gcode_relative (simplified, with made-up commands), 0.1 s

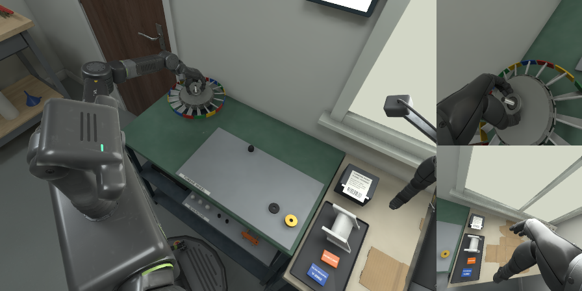R 502 -285 541, 0 0 -100, 100 0 0, 96, tips 15 -12 123, 21 106 124, 4 106 125, -13 107 122, -28 104 102. L 471 600 109, 0 0 -100, -100 5 0, 48, tips 16 -14 124, 24 -76 125, 7 -77 125, -10 -43 56, -22 -41 51. Base. Camera 101 -289 943, 29 52 -80, 87 -50 -1

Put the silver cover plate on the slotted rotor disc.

T2 G91 G1 X-0.3 Y0.2 Z10.4 A0.0 B0.0 C0.0 S63.9
T2 M100 (thumb) -0.5 2.2 0.0
T2 M100 (index) 0.0 -3.9 0.0
T2 M100 (middle) 0.0 -3.4 0.0
T2 M100 (ring) 0.0 0.6 2.1
T2 M100 (little) -0.2 0.5 1.5
